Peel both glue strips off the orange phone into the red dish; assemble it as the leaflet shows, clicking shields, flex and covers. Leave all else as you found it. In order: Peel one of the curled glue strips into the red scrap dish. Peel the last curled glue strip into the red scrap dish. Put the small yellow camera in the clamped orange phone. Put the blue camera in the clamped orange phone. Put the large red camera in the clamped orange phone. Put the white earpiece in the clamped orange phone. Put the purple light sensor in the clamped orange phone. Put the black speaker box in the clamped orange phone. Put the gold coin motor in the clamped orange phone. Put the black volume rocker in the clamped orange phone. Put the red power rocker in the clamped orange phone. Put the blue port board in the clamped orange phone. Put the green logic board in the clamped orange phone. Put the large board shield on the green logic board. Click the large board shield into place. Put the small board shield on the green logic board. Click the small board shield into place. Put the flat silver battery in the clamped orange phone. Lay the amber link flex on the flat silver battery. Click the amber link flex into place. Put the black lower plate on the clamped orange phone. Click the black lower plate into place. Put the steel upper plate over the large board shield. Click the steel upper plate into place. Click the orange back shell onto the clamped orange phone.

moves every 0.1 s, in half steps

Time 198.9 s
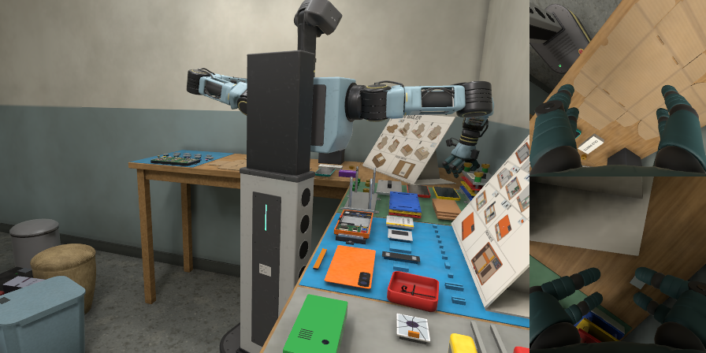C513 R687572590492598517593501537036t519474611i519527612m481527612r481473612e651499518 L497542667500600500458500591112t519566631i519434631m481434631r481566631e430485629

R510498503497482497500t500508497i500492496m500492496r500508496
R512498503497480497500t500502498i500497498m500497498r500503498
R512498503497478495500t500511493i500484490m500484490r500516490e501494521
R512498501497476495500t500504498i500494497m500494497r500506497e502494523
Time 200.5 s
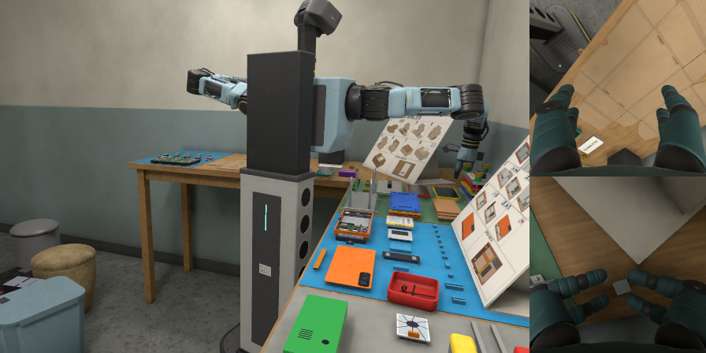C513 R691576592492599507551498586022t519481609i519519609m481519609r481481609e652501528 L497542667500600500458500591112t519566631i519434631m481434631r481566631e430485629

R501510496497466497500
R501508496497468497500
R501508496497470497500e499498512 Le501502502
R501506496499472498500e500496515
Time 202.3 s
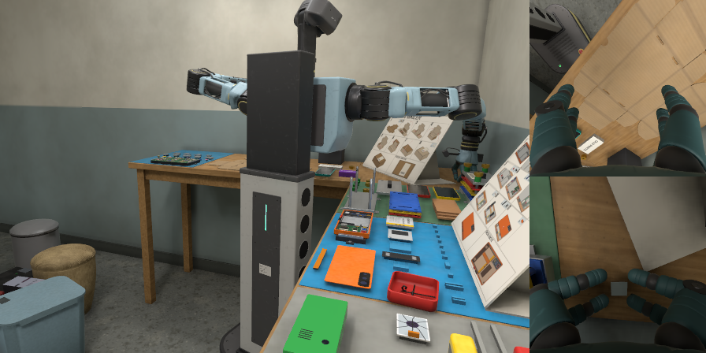C513 R692579591494600501521500598022t519481609i519519609m481519609r481481609e651501531 L497542667500600500458500591112t519566631i519434631m481434631r481566631e430485629

R495518503
R495518503
R498512501
R498508499
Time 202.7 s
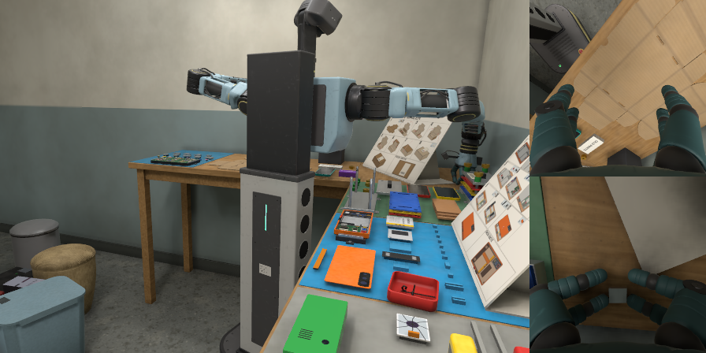C513 R692582591493600502521500598022t519481609i519519609m481519609r481481609e651503533 L497542667500600500458500591112t519566631i519434631m481434631r481566631e430485629

R499502498
hold
hold
Rt500505500i500495500m500495500r500505500
hold
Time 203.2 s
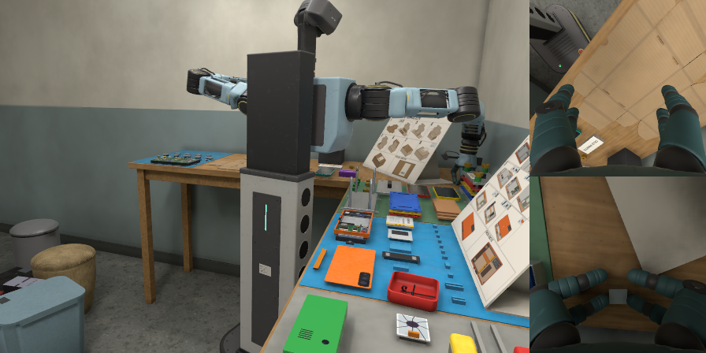C513 R692582591493600502521500598022t519481609i519519609m481519609r481481609e651503532 L497542667500600500458500591112t519566631i519434631m481434631r481566631e430485629

Rt500505500i500495500m500495500r500505500
Rt500505500i500495500m500495500r500505500
Rt500505500i500495500m500500501r500501500
Rt500505500i500495501
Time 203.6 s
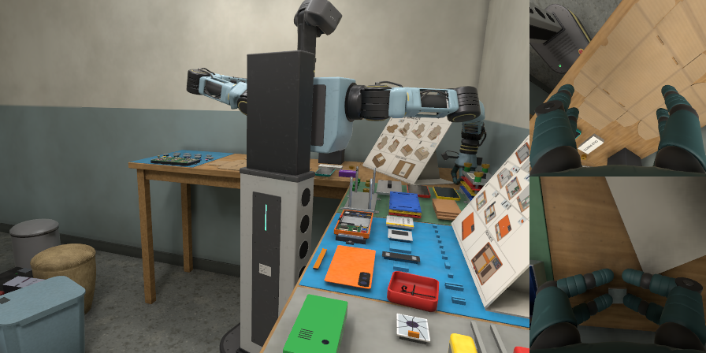C513 R692582591493600502521500598007t519489609i519512609m481514610r481486610e651503532 L497542667500600500458500591112t519566631i519434631m481434631r481566631e430485629

Rt500505500i500495500m500500499r500500499
Rt500505500i500495500
Rt500502500i500497500r500501500
Rt500501498i500498498m500496498r500504498
Rt500501498i500498498
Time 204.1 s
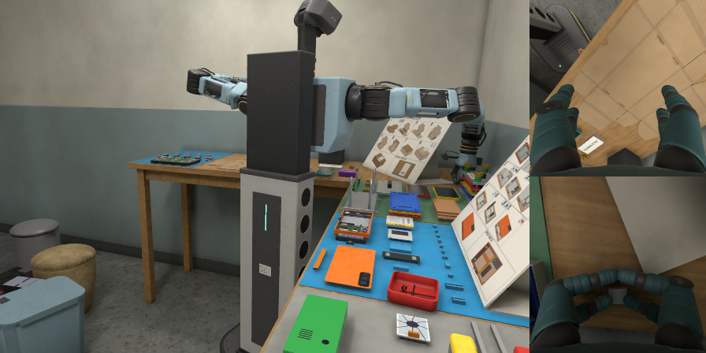C513 R692582591493600502521500598000t519494609i519507609m481515609r481486609e651503532 L497542667500600500458500591112t519566631i519434631m481434631r481566631e430485629

hold
hold
R501492498503500497500
R503486497510498494500
R505480497520492487500
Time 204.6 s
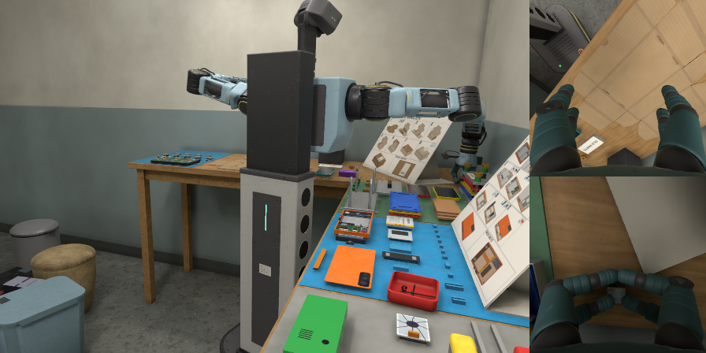C513 R692581591495600504520497598000t519494609i519507609m481512608r481489608e651503531 L497542667500600500458500591112t519566631i519434631m481434631r481566631e430485629

R507474498528484481500
R508464500530472475500m500499500r500501500
R508450502528458474500
R505432505521448475500
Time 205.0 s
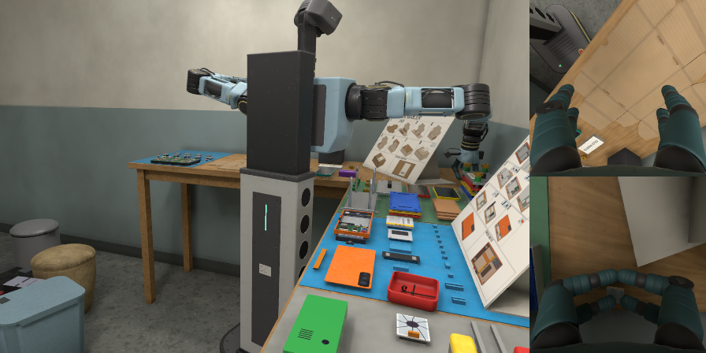C513 R694577592504598518507482598000t519494609i519507609m481510607r481490607e651501520 L497542666500600500458500591112t519566631i519434631m481434631r481566631e430485629

R501416504515444477500i500498499
R497400497509454482500
R492390483503472488500
R484388460497500497500
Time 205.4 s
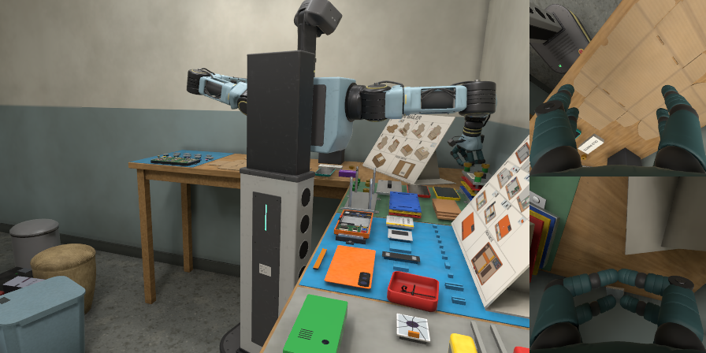C513 R694560591509596526478476595000t519494609i519507609m481510608r481490607e650499512 L497542667500600500458500591112t519566631i519434631m481434631r481566631e430485629

R474396437493526504500
R457420414488536507500
R438446400483532508500
R418472399478512506500
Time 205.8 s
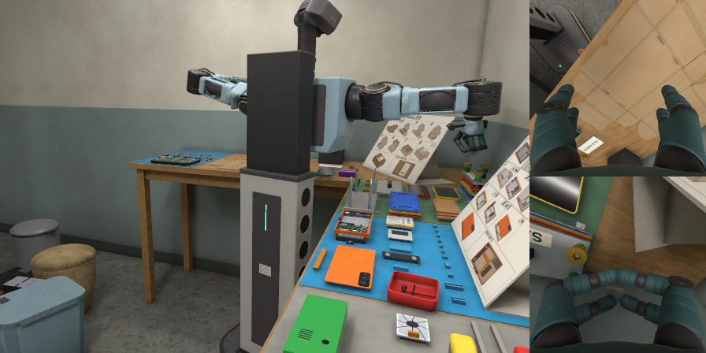C513 R687547578511598519494481598000t519494609i519507609m481510608r481490607e647498501 L497542667500600500458500591112t519566631i519434631m481434631r481566631e430485629

R400488404475490508500
R386488423474468512500
R375482443474452518500
R367474472476442520500
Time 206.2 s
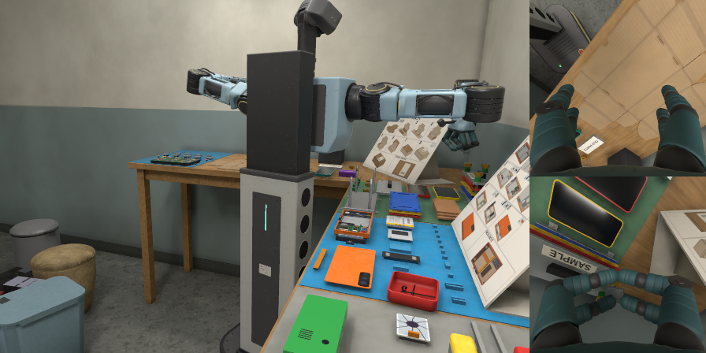C513 R669545566504600508478493597000t519494609i519507609m481510608r481490607e642502491 L497542666500600500458500591112t519566631i519434631m481434631r481566631e430485629

R364470496480438521500
R364470521487440519500
R367474540493446519500
R370480558500452516500e523466554
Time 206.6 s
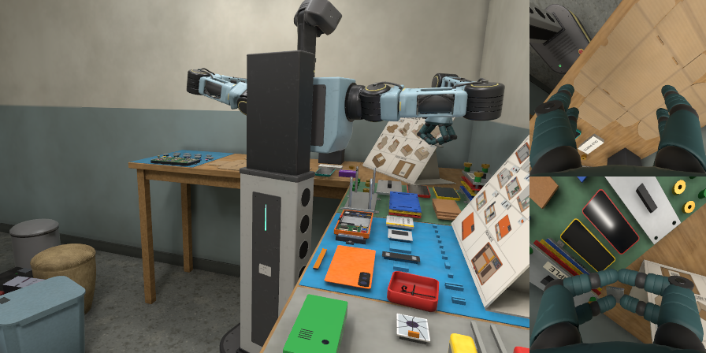C513 R648540569494600500449497586000t519494609i519507609m481510608r481490607e644500494 L497542667500600500458500591112t519566631i519434631m481434631r481566631e430485629

R375486570502458515500e526458563
R379492579505462512500
R380496581506466508500
R380502583507470506500
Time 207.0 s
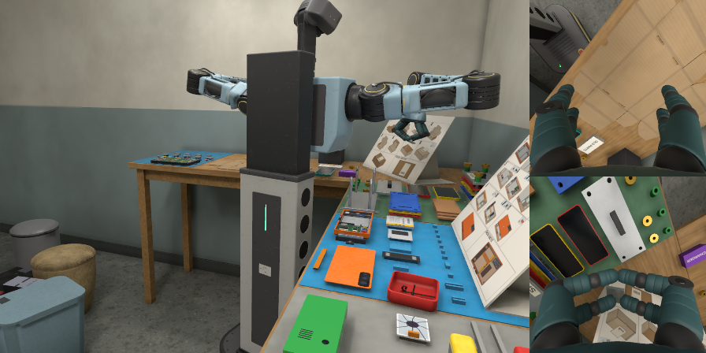C513 R629539582489599500432492573000t519494609i519507609m481510608r481490607e648493505 L497542667500600500458500591112t519566631i519434631m481434631r481566631e430485629

R380506583503474503500
R382510584502476501500e507450626
R383514580499478498500e499452634
R391516572495482495500i500499499e485452637
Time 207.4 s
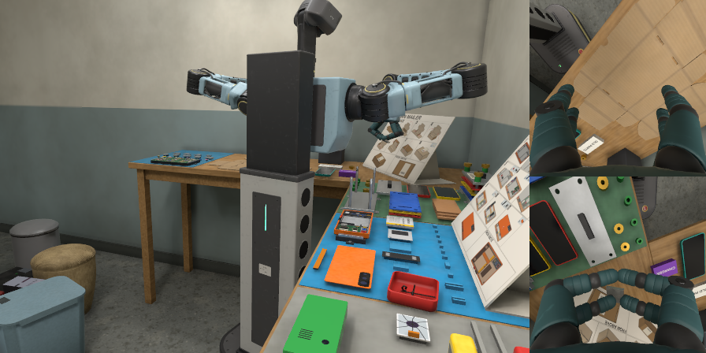C513 R611540595490600499422493563000t519494609i519507609m481510608r481490607e649486524 L497542667500600500458500591112t519566631i519434631m481434631r481566631e430485629

R402516562494486492500
R418514548494490492500
R436512537496492493500
R459508522
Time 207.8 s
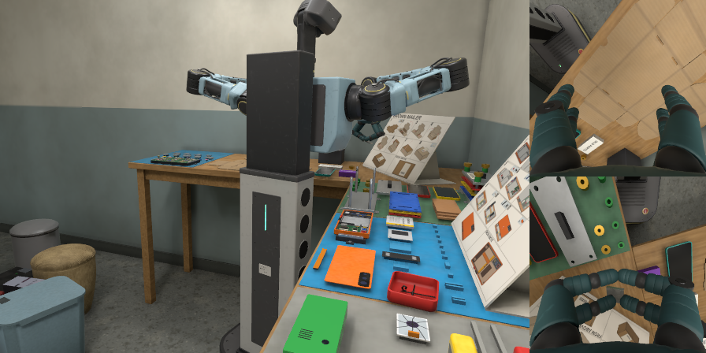C513 R599542602495600495419499558000t519494608i519507609m481510608r481490607e646480542 L497542667500600500458500591112t519566631i519434631m481434631r481566631e430485629

Ri500498499
hold
hold
hold
hold
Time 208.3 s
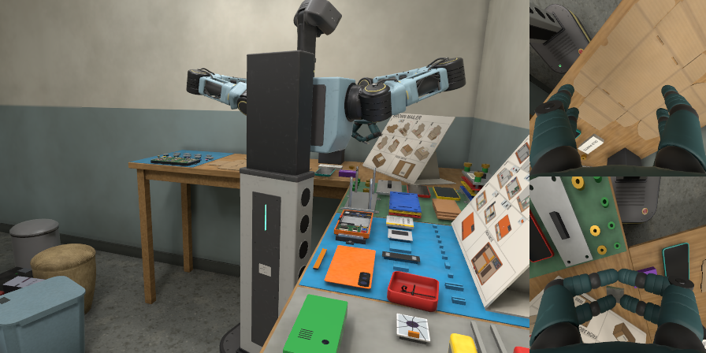C513 R597543604496600495418500558000t519494608i519507608m481510608r481490607e645480546 L497542667500600500458500591112t519566631i519434631m481434631r481566631e430485629

R505510497498500499500
R511520499
R519536499497500497500
R527548501497500495500
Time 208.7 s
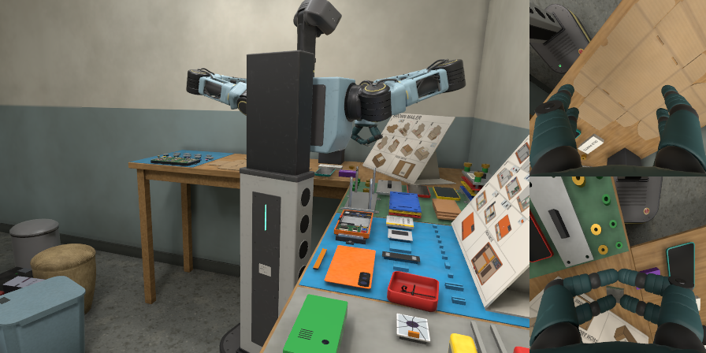C513 R598546604496600493418501558000t519494608i519507608m481510608r481490607e645481546 L497542667500600500458500591112t519566631i519434631m481434631r481566631e430485629

R535564501496498493500
R541578501494498490500e503524513
R548588501492498490500e502526517
R549592501493498488500
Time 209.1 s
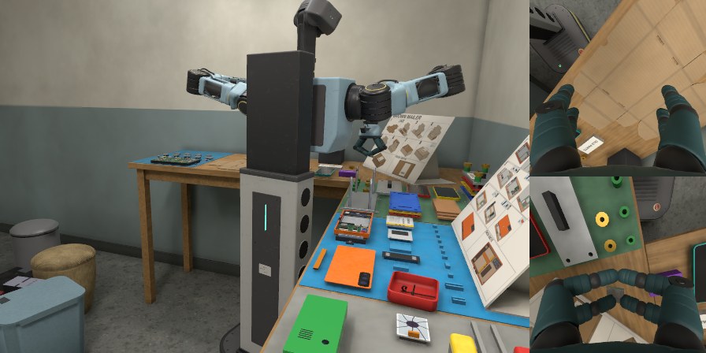C513 R605559605501599490418507557000t519494608i519507608m481510608r481490607e646485548 L497542667500600500458500591112t519566631i519434631m481434631r481566631e430485629

R547590502494498490500
R543584501496500491500
R535576501
R527568499
